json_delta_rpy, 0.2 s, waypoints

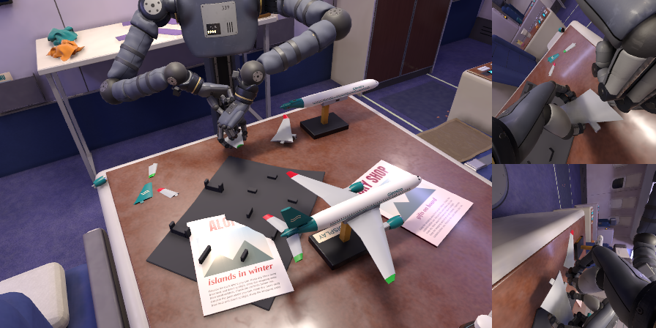R 424 -16 815, 59 37 -72, -53 85 0, 0, tips 14 40 124, 24 48 125, 6 50 125, -10 41 60, -21 40 55. L 520 -11 783, 7 16 -99, -30 94 13, 40, tips 16 -18 124, 24 -77 125, 6 -69 125, -10 -43 56, -22 -42 51. Base. Camera 1473 -67 1444, -78 7 -62, 14 99 -7

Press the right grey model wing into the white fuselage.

{"right": {"position": {"x": -7.1, "y": 21.2, "z": 0.0}, "rotation": {"roll": -0.1, "pitch": 0.0, "yaw": 0.1}, "thumb": {"thumb_x": 0.5, "thumb_y": 0.0, "thumb_z": -0.5}, "index": {"index_x": 1.5, "index_y": 6.1, "index_z": 1.0}, "middle": {"middle_x": 0.0, "middle_y": 2.5, "middle_z": 0.0}, "ring": {"ring_x": 0.0, "ring_y": -1.0, "ring_z": 2.5}, "little": {"little_x": 0.3, "little_y": 0.2, "little_z": 1.3}}, "left": {"position": {"x": 2.8, "y": 19.8, "z": 0.0}, "rotation": {"roll": -0.6, "pitch": 0.1, "yaw": 0.1}, "grip": 0.25, "thumb": {"thumb_x": 1.0, "thumb_y": -10.0, "thumb_z": -1.1}, "index": {"index_x": -0.9, "index_y": 7.9, "index_z": -1.0}, "middle": {"middle_x": -0.2, "middle_y": 2.9, "middle_z": -1.3}, "ring": {"ring_x": -0.2, "ring_y": 0.6, "ring_z": -0.2}, "little": {"little_x": 0.9, "little_y": 1.7, "little_z": 1.4}}, "base": {"forward": -0.2, "left": 0.0, "turn_left": 0.1}}
